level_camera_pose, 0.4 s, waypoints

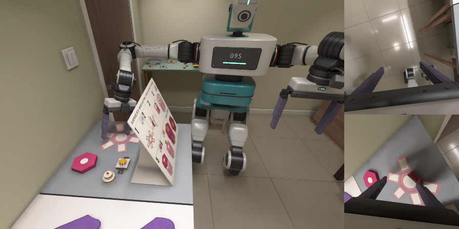R -260 477 570, -26 93 -25, 66 36 66, 104. L 417 341 437, 0 100 0, -98 0 22, 128. Base. Camera 512, -1 55 84, 100 1 0
R435619392474593475566536566104 L604585359500600500402500522128 B500500500

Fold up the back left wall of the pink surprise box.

R433618391483597484569523568125 L605585359
